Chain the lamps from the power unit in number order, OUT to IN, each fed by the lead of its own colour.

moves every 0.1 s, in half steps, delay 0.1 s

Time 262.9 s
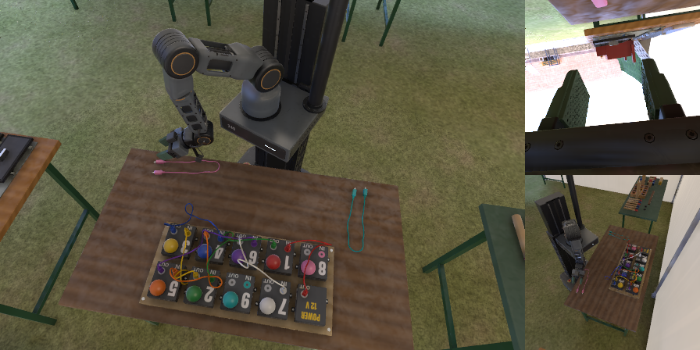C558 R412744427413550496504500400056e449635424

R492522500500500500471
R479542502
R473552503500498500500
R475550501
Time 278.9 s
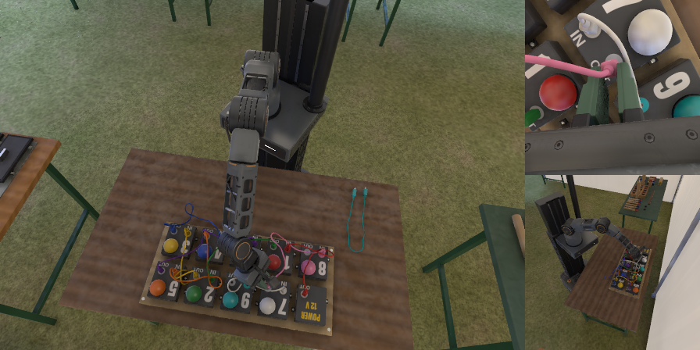C558 R510745305543586473447500415013e497651386

hold
hold
R502512498
R502522498
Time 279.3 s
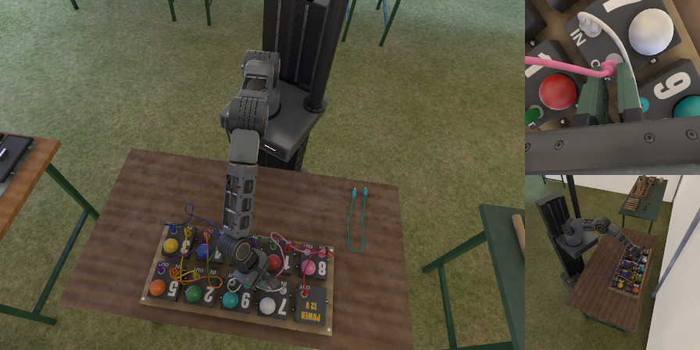C558 R510746305543586474447500415013e497652386

R502524498
R500518500
R500516502
R499518504
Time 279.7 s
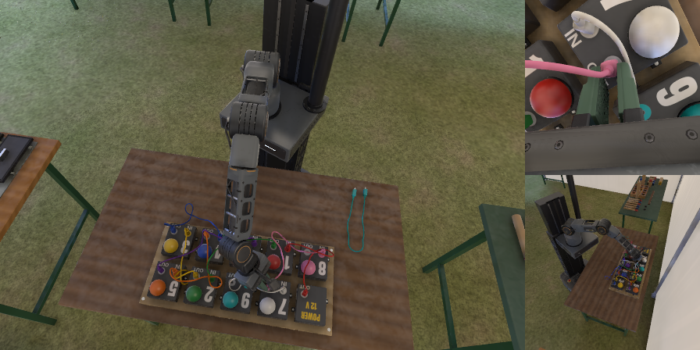C558 R510750305543586473447500415013e497655385

R501524504
R501530504
R501528504
hold
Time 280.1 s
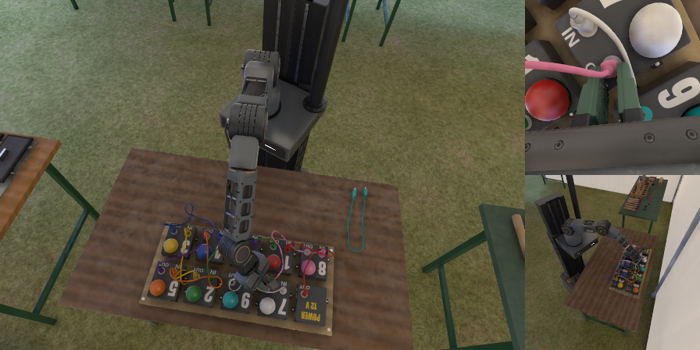C558 R510752305544585472447499415013e497657384

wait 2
R500510502504500503504
R500502502504500503510
R500500502
hold
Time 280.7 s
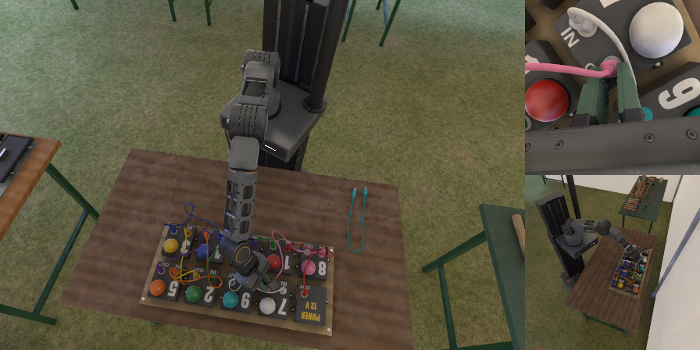C558 R510752305543586473447500415013e497656384

hold
hold
hold
R498496500
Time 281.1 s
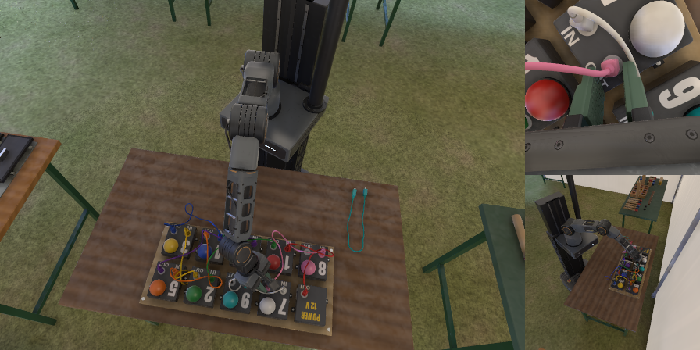C558 R510752305543586473447500415023e497656384

R489476506500502500500
R479452514502508498500
R471422523510520492500
R470402529517530485533
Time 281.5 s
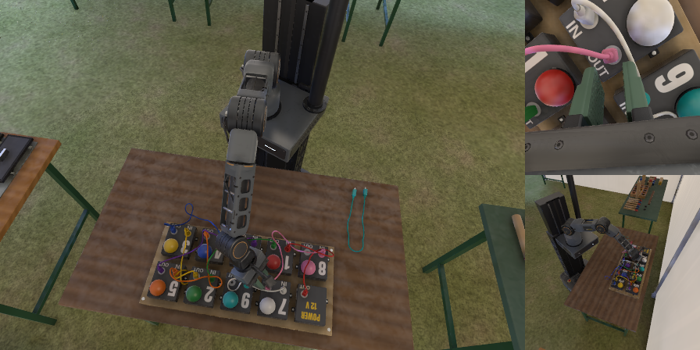C558 R506742308543586473441504419023e495647387

R476388536524536480500
R493390544529536477500
R531408557535530478500
R567430571541524480500
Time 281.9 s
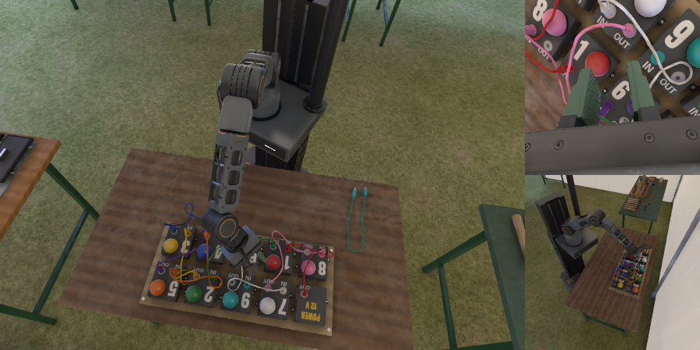C558 R506720317549584478426528439040e494630397

R593450578545518480500
R601466577549514481500
R605476576550512485500
R607480576551510490500
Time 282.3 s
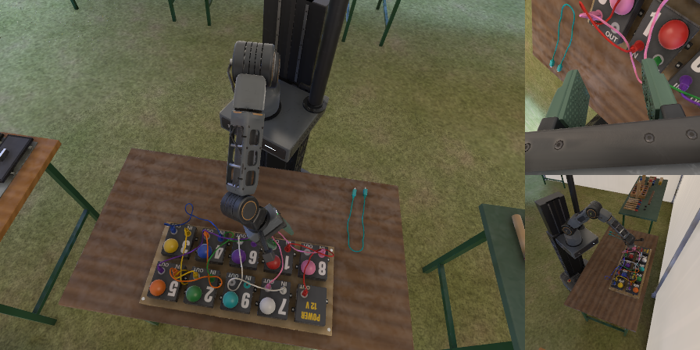C558 R526712333558581499425554462056e502622402

R607484578552508494500
R607486578553506498500
R607490578555504503500
R607494576554502507500
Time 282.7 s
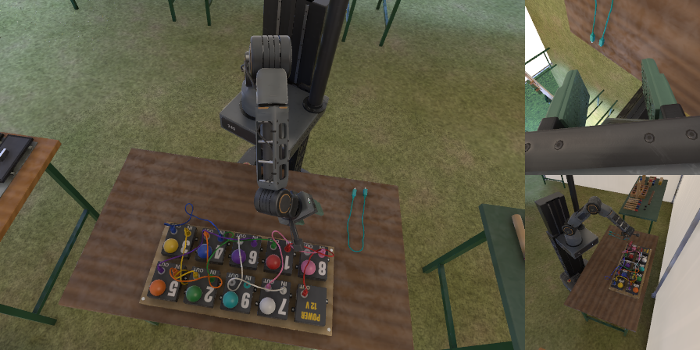C558 R548709350560576526424564489056e512620404

R605504576553498513500
R604514574552496516500
R600528569551496520500
R597538564548496524500
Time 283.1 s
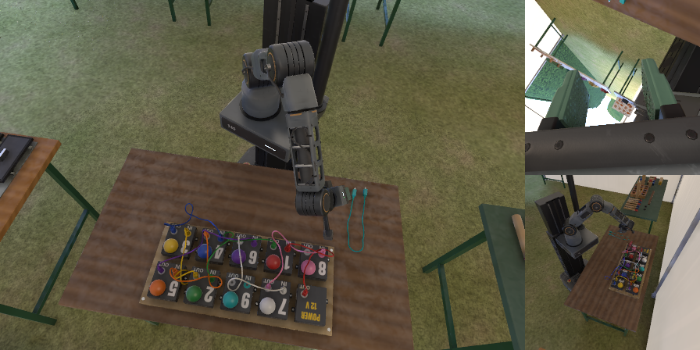C558 R570712365551567554417554511056e525626402

R592550561545496529500
R586560558542496533500
R581572553538494534500
R578580548533494537500
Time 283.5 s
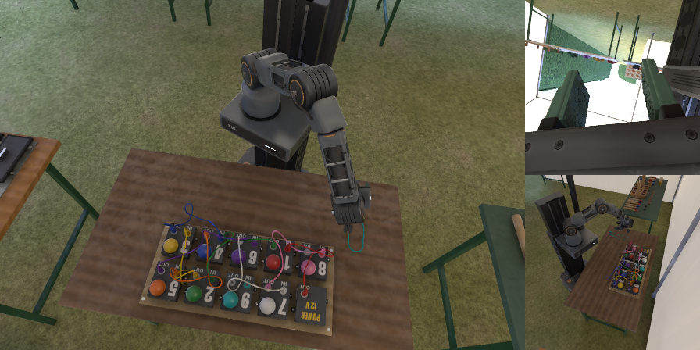C558 R589724377534557575406528521056e541642398

R574582547529494538500
R570580547522494535500
R555568540512494523500
R541550531504494509500
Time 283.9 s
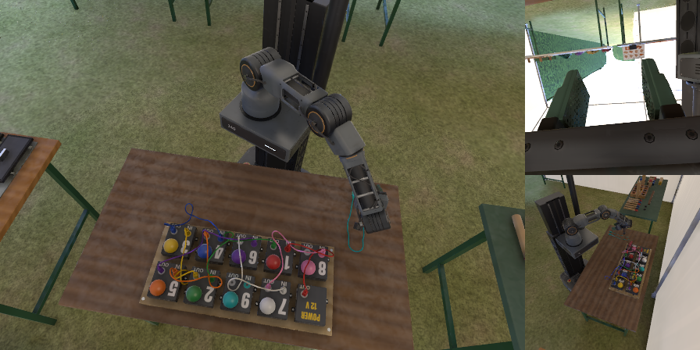C558 R603741387516550585402501519056e554665399

R522526515500496502500
hold
hold
R498500500
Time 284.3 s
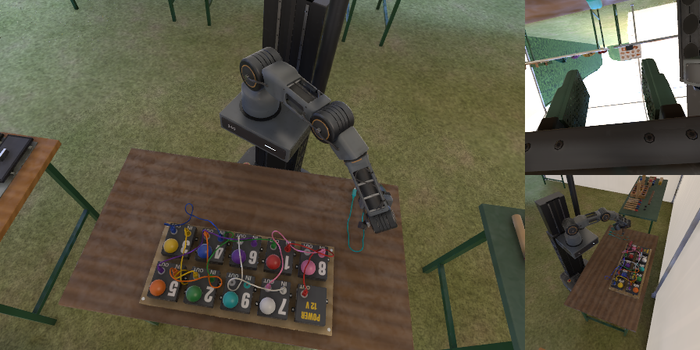C558 R606744389514550585401500517056e556670400

R500504502500500500471
R504520509500504500500
R511538518500508498500
R513550525500510498500
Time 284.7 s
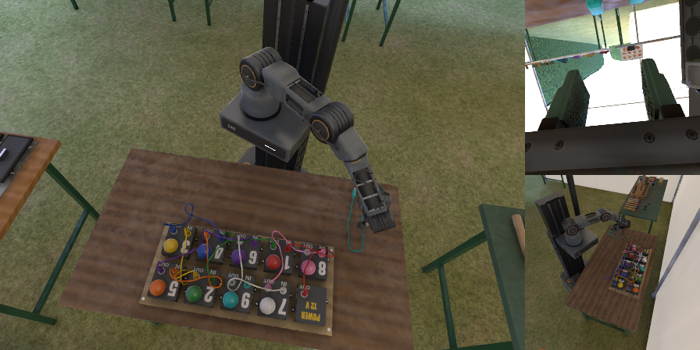C558 R607748391517550585402500519046e557672400

R514550523500510500500
R509548518
R504542511
R501534506
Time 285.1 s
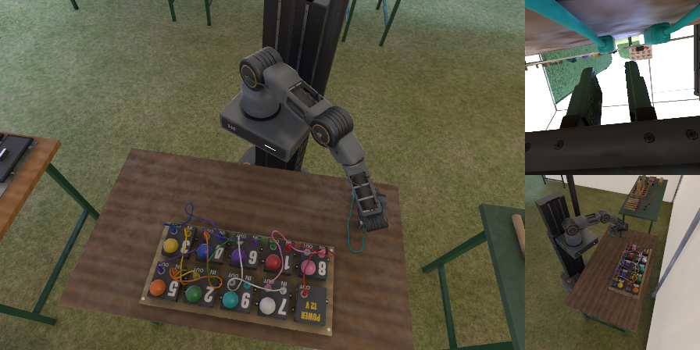C558 R609759395520550584403500524027e558678401

R502522502
hold
R500502500
hold
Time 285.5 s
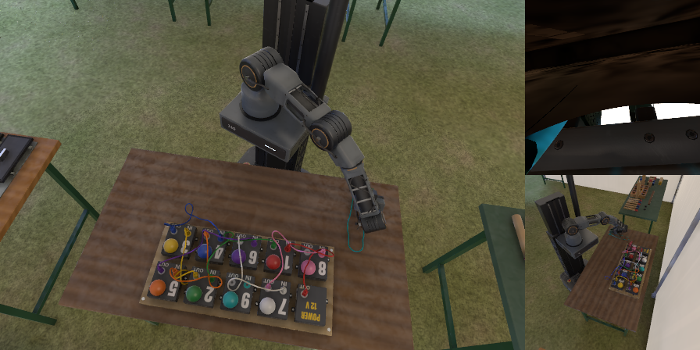C558 R609761395521550584403500524027e558681401

R498500500498500500473
hold
R500498500500500500500
hold
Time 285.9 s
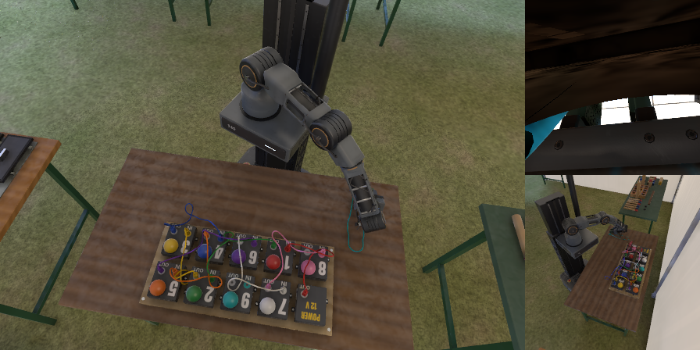C558 R609761395521550584403500524024e558680401

R500500500
hold
hold
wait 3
R500474500
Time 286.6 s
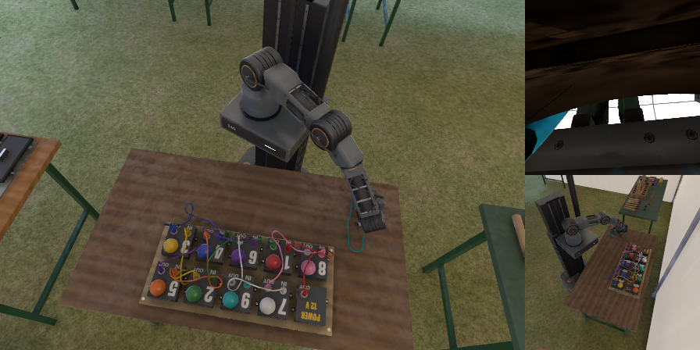C558 R609761395521550584403500524013e558680401

R498444498498502498500
R493420493492514488500
R486410489484526478500
R478406485475530475500
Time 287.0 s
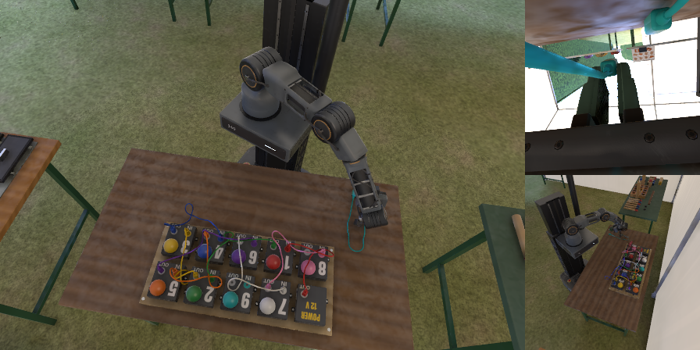C558 R609749394529552580405507530013e555659401

R475408485466532477500
R471416484459530480500
R469422482454526483500
R466428477452524486500
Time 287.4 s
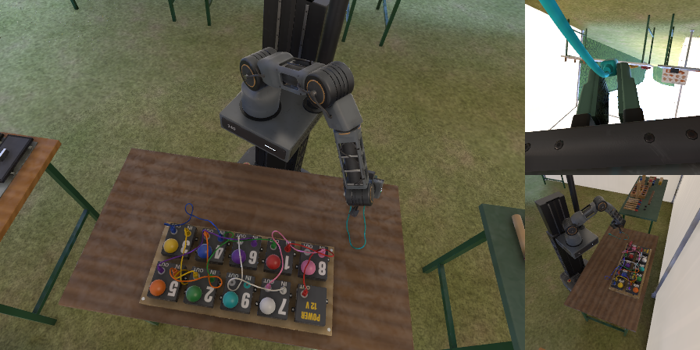C558 R603730390555563555417533545013e544630408

R461436470451524490500
R454446462452522496500
R449454457451522502500
R445462450449522508500
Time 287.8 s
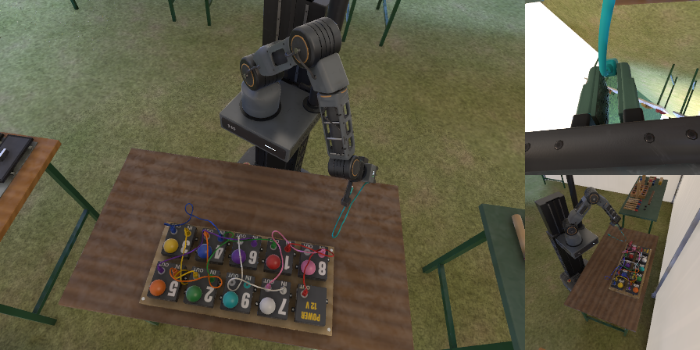C558 R594717383565573519427554542013e532613419

R442468445449524512500
R436476440452522517500
R435482438455522524500
R430486433457522530500
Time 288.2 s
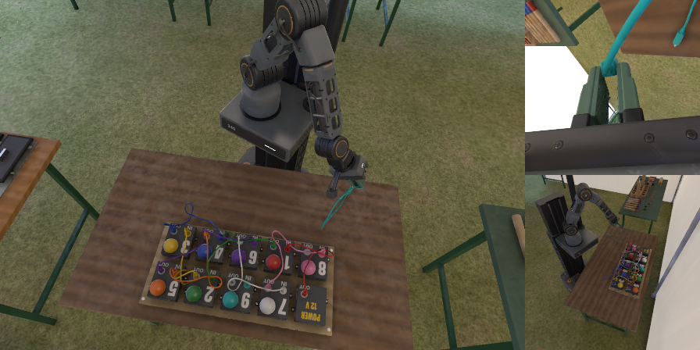C558 R581711371558579481428561533013e525605428

R428490431460520535500
R426500430467520540500
R427508428473520544500
R429520427480520547500
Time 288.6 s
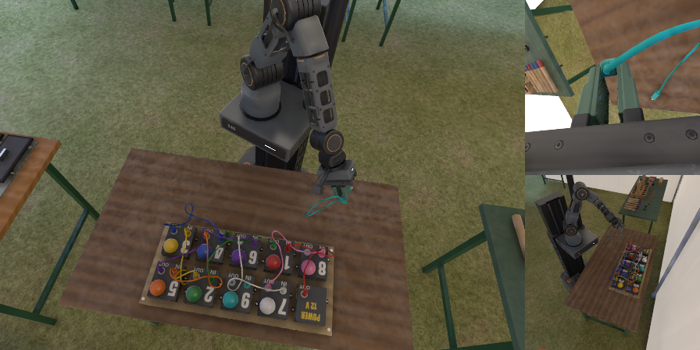C558 R565710357531582452418548530013e524605429

R433536429490520551500
R443560440500518551500
R457580451506512550500
R471602460511508537500
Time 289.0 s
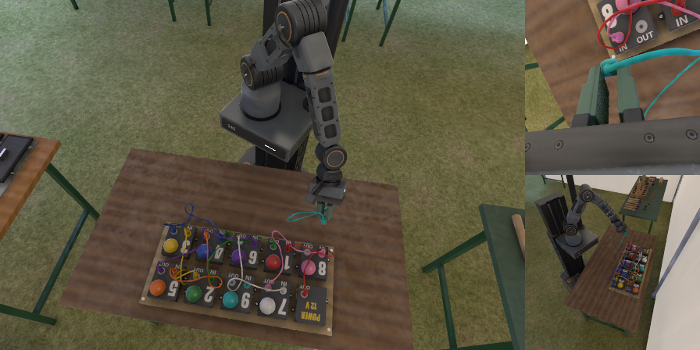C558 R551719344493584446410518539013e530614416

R486620469512506521500
R492612478511504508500
R495586485507502504500
R498550489504502501500
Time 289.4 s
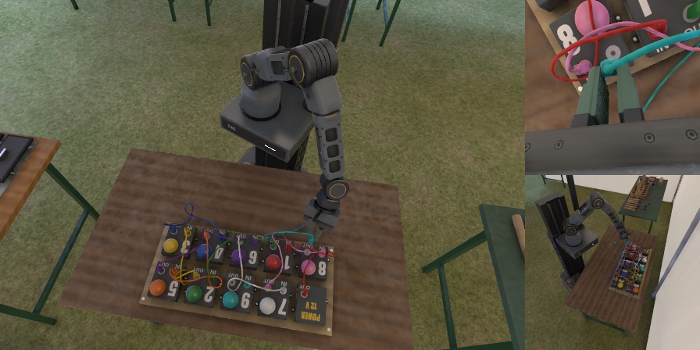C558 R548741338479586454410501543013e537630403

R501522496
hold
hold
R501512496
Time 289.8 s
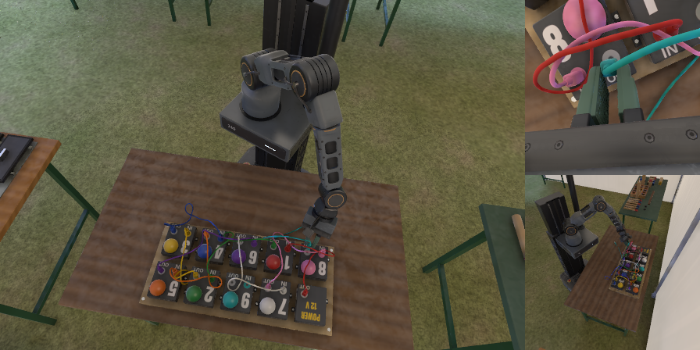C558 R548746337478587455410500544013e537632402

R502522490
R500524492
R501516496
R500516502
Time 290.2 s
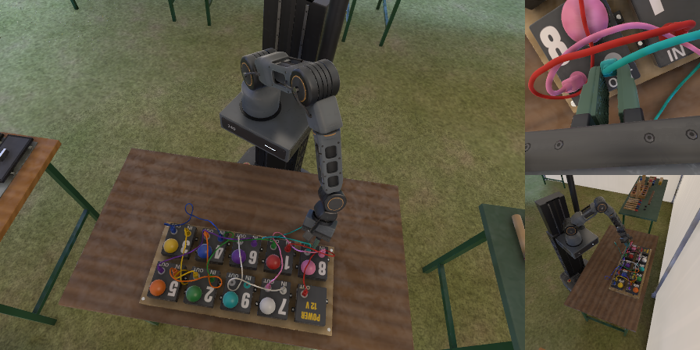C558 R548750335478587455410500544013e538636400

R499518504
R499526504
R499528504
R499528504
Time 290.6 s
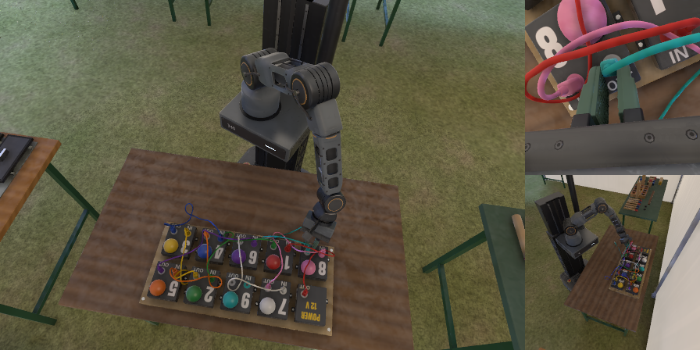C558 R548751335477586453410500544013e539638399

hold
hold
R499510504505500497504
R500502502505500497510
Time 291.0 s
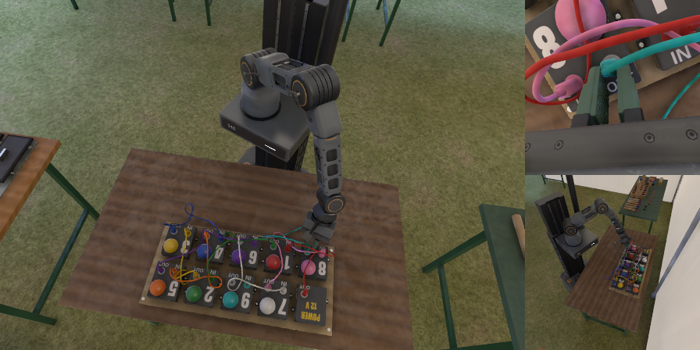C558 R548752335477586453410501544013e539638399

R500500502
hold
R500498500502500500500
R500496502
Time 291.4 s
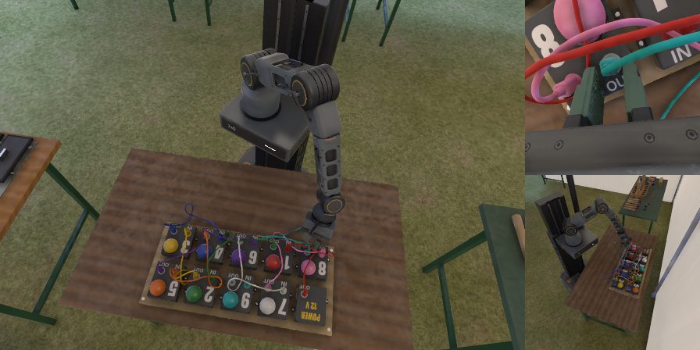C558 R548752336478587455410501544023e538637399

R506476511500498500500
R510452520499496496500
R513438525496498479500
R515436525496502458533
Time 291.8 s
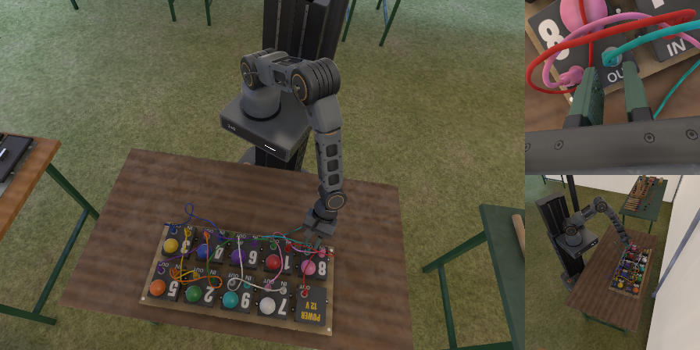C558 R549745338481587454410503543023e536629404

R515434525500506447500
R514434523503508445500
R514436521507508444500
R514438523511506445500
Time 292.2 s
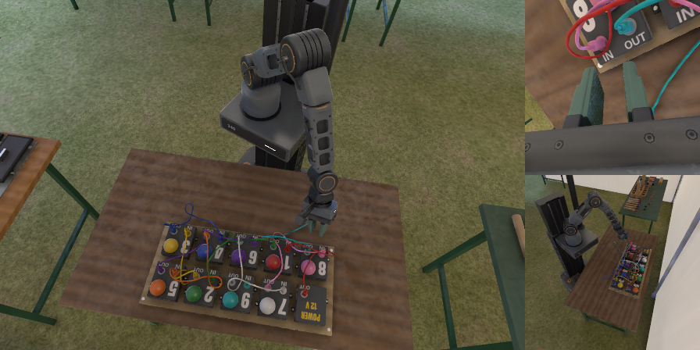C558 R553731343512588454419536547033e527616412

R512446531518506449500
R513462539526506452500
R512492541535506456500
R509518538540504461500
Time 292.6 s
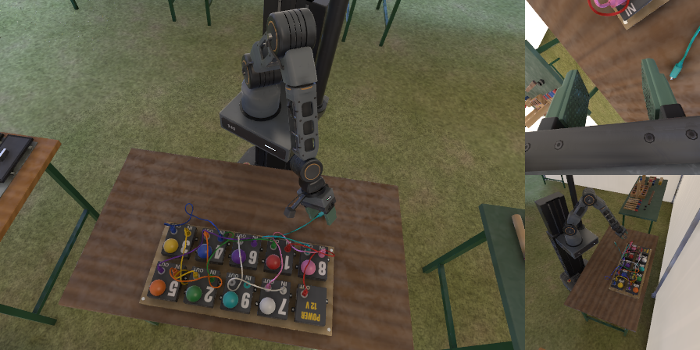C558 R555721351543584466439555557056e519611415

R507532538545502466500
R504530540547502471500
R504528540548502473500
R505528536550500475500
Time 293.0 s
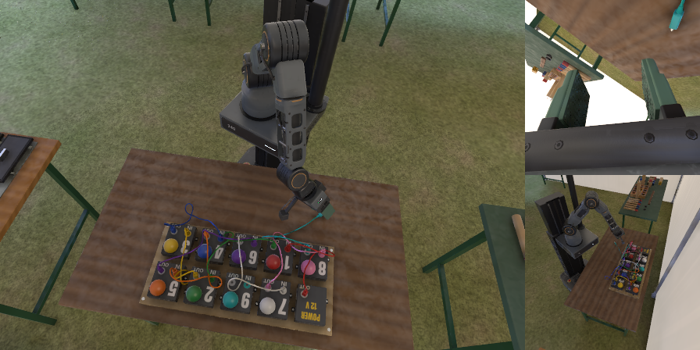C558 R557727359562578492453545576056e517618407

R504532531551498478500
R503536527553496482500
R502540521552494484500
R502544519551492488500
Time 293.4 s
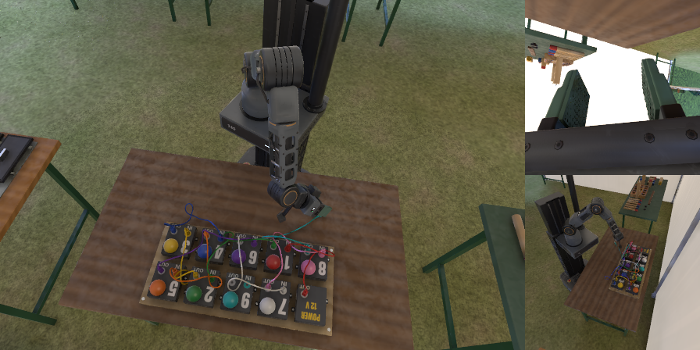C558 R557734366573565521456520588056e515631396

R502546519538494493500
R503544517523496496500
R502526511510498500500
R501510504
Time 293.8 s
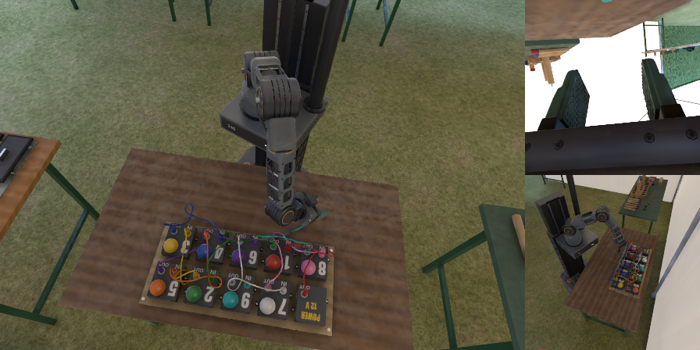C558 R558744369574554539453500588056e516642389

hold
hold
R512522502501502496471
R523544509503506495500
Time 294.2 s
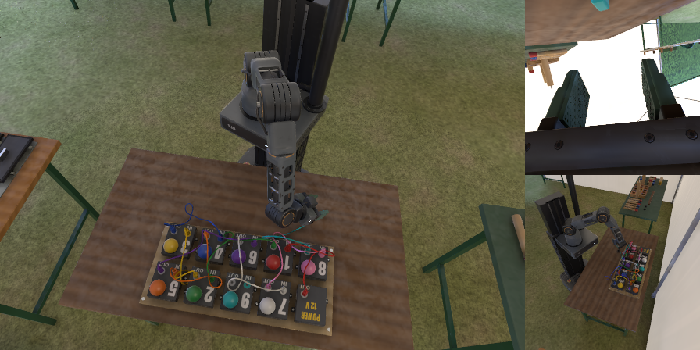C558 R558744369574554539453500589056e517644389

R528554512503506495500
R528552512501506494500
R521548508501504496500
R511544504
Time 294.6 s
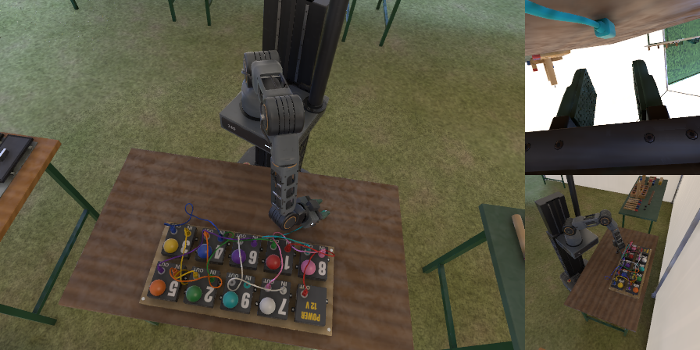C558 R564755372578550537457500590031e520654386

R504532503
R500520502500500500500
R500510500
hold
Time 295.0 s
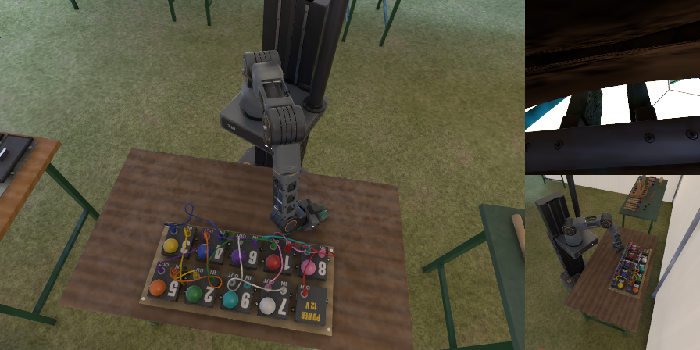C558 R565762372578550537457500590027e521658385

hold
R500498500500500500473
hold
hold
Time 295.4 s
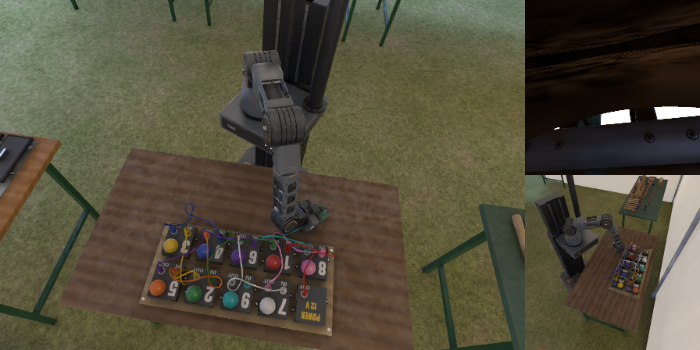C558 R565762372578550537457500590021e521658385

hold
hold
hold
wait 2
R498474500498500500500
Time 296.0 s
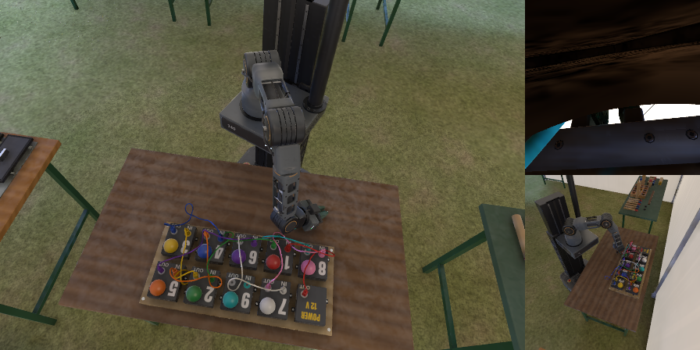C558 R565762372578550537457500590013e521658385

R498444500494502501500
R493424495476506505500
R488416489461512513500
R483416484452512517500
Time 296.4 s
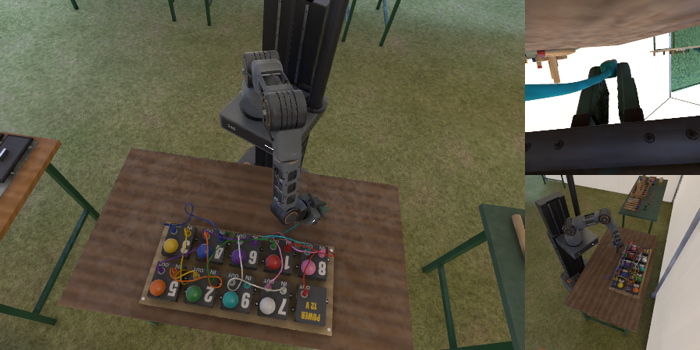C558 R564747371578558524462513591013e520640391

R481420482451510521500
R478426479451510523500
R475430475450508525500
R470436467452508527500
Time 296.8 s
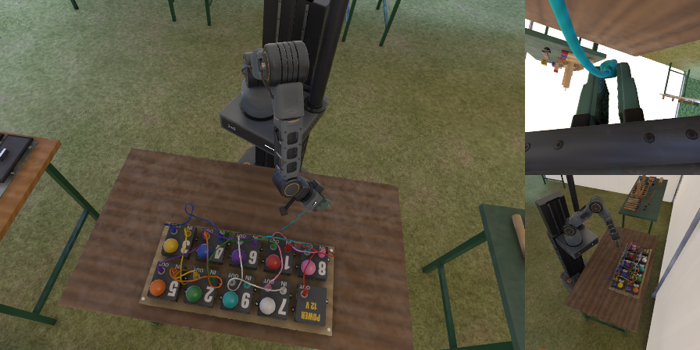C558 R559731366567574494463540584013e518618406

R463444460455510530500
R453452450456510534500
R447456440460512539500
R440464433465514542500
